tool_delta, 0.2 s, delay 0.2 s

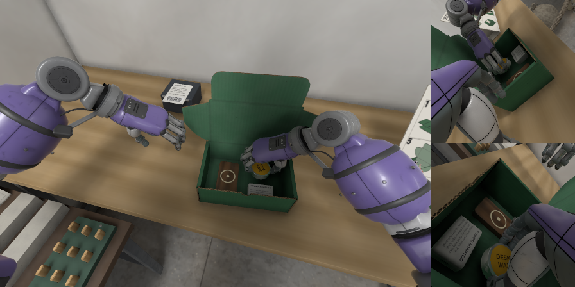R 126 464 304, 0 99 17, -99 -2 14, 48, tips 15 15 124, 21 78 125, 3 79 126, -12 73 121. L -132 367 314, 8 97 23, -99 5 10, 68, tips 15 -5 124, 21 -88 125, 4 -88 125, -13 -89 121. Base. Camera 505, 0 76 65, 100 0 0

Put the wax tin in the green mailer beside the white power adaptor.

R503500520500500500485t501518497i499488498m500493499r500501500 L500500500500500500501t500500500i500500500m500499500
